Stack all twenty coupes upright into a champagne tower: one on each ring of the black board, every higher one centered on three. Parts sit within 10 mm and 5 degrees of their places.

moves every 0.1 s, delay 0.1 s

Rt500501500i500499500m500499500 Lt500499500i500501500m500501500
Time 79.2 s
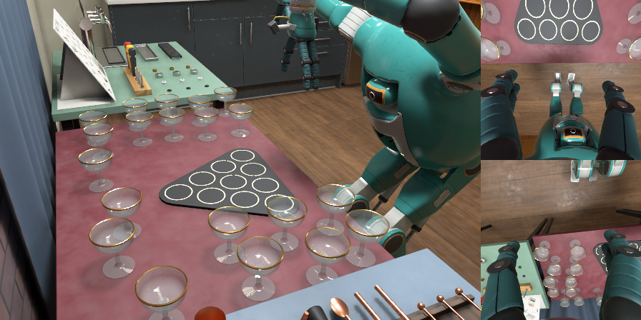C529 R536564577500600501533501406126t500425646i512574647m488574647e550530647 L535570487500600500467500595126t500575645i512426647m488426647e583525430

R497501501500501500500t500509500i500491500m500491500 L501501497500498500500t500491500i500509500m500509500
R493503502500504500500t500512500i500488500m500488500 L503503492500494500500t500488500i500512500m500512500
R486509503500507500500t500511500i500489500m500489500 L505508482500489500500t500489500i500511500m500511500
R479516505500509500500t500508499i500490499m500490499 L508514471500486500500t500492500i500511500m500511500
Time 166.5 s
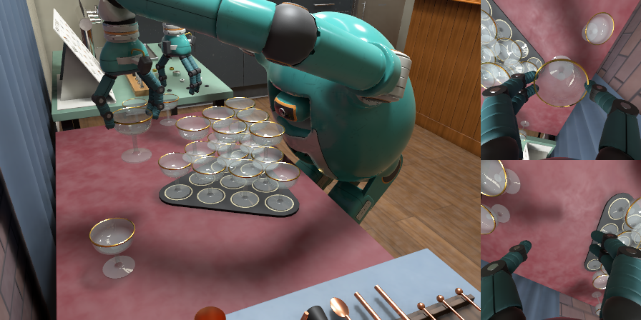C529 R454592526501600499587499451092t500444645i512554647m488554647e453538602 L449572430500600500424500436072t500546645i512457646m488457646e520529408

R480509543501511501500 L534481532e516483495
R482510543501511500500 L535486534e515483497
R484512544500511500500 L535488535
R486515544500510500500e535510524 L536490535
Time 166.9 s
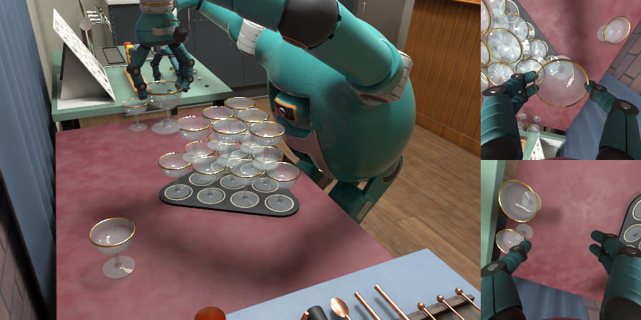C529 R445596544500600500578500438092t500444645i512554647m488554647e467542617 L463563444500600499424499436072t500546645i512457646m488457646e527522406

R488517542500510500500e532509519 L536491534
R490520536501511501500e527505514 L534494532
R492523530501510501500e522502510 L530497529
R495520518500508500500e512501505 L521503520
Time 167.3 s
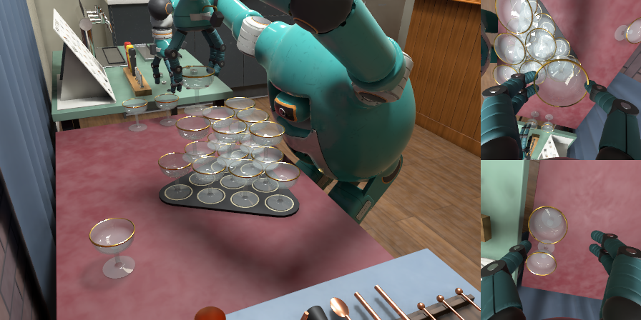C529 R439604562500600500567500426092t500444645i512554647m488554647e481545625 L478559458500600499423499436072t500546645i512457646m488457646e531516406

R498515508500506500500e505500502 L512506512
R499508502
L501501501
hold
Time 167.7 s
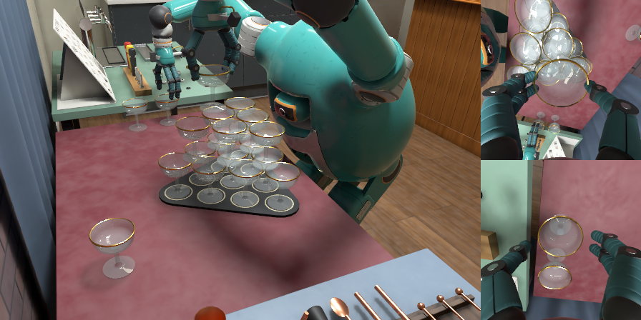C529 R438610567500600500561500421092t500444645i512554647m488554647e484545627 L485561465500600500424500436072t500546645i512457646m488457646e532515406

L500500500
hold
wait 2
R499506500 L500506501
R499512499 L501513502
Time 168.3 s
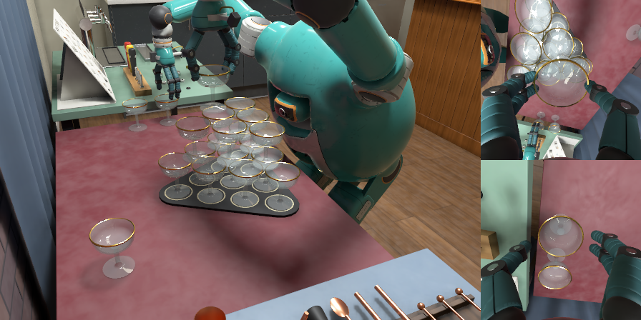C529 R438610567500600500561500421092t500444645i512554647m488554647e484545627 L485561465500600500423500436072t500546645i512457646m488457646e532515406

R499514499 L501516502499500500500
R499513500 L501514501
R500509500 L500511501
R500505500 L500507500
